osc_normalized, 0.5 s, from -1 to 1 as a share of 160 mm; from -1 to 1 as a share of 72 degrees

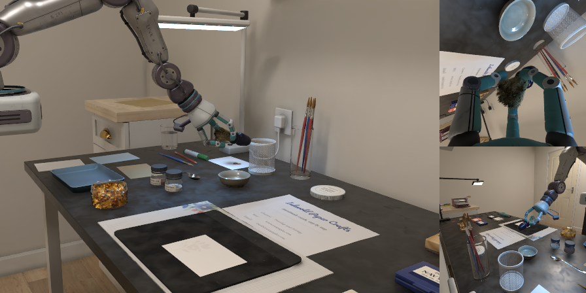R 575 -147 143, 65 -19 -73, 76 12 64, 23, tips 0 -17 120, 16 9 121, -17 10 122. Camera -82 -1136 397, 53 82 -22, 84 -54 1

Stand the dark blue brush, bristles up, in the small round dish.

[0.290, 0.258, -0.241, 0.157, -0.019, -0.103, 0.86, 0.000, 0.000, 0.000, 0.000, 0.000, 0.000, 0.000, 0.000, 0.000]
